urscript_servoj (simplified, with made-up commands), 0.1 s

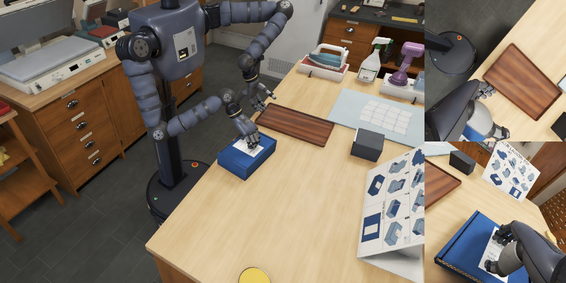R joints 21 11 -50 110 -6 -90 54, 469 -9 963, 2 6 -100, 100 -3 2, 46, tips 15 16 125, 21 78 125, 4 77 124, -12 78 122, -27 80 109. L joints 96 43 -127 134 44 -76 -80, 435 201 1034, 87 5 -48, 49 -16 86, 83, tips 15 2 124, 21 -95 125, 4 -96 126, -13 -96 121, -28 -97 106. Torso joints 847. Base. Camera 932 -814 1799, -47 57 -68, 78 63 -1
right: servoj([0.3611, 0.1931, -0.8756, 1.9271, -0.0980, -1.5656, 0.9464])
right: rq_move(133)
right: set_thumb([0.015, 0.016, 0.125])
right: set_index([0.021, 0.078, 0.125])
right: set_middle([0.004, 0.077, 0.124])
right: set_ring([-0.012, 0.078, 0.122])
right: set_little([-0.027, 0.080, 0.109])
left: servoj([1.6690, 0.7437, -2.2205, 2.3451, 0.7761, -1.3191, -1.3986])
left: rq_move(35)
left: set_thumb([0.015, 0.002, 0.124])
left: set_index([0.021, -0.095, 0.125])
left: set_middle([0.004, -0.096, 0.126])
left: set_ring([-0.013, -0.096, 0.121])
left: set_little([-0.028, -0.097, 0.106])
set_torso([0.847])
set_base([0.000, 0.000, 0.0000])

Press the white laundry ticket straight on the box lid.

right: servoj([0.3670, 0.1957, -0.8740, 1.9316, -0.0825, -1.5784, 0.9444])
right: rq_move(131)
right: set_middle([0.005, 0.079, 0.126])
right: set_ring([-0.012, 0.079, 0.122])
left: servoj([1.6695, 0.7441, -2.2202, 2.3430, 0.7780, -1.3173, -1.4010])
left: set_index([0.021, -0.096, 0.125])
